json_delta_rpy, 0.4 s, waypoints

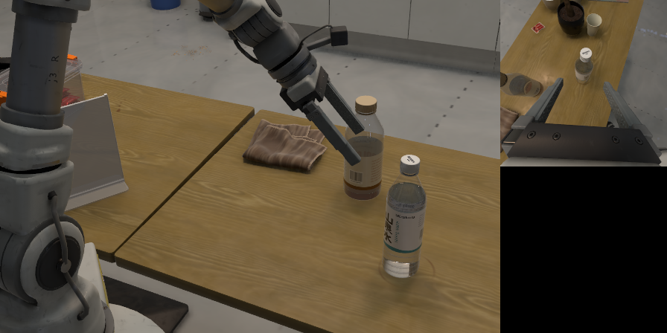R 505 146 251, 52 -30 -80, -49 -87 0, 80. Camera 110 -642 801, 23 80 -56, 95 -31 -6

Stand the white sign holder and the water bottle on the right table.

{"arm": {"position": {"x": 83.9, "y": -48.4, "z": -128.5}}}
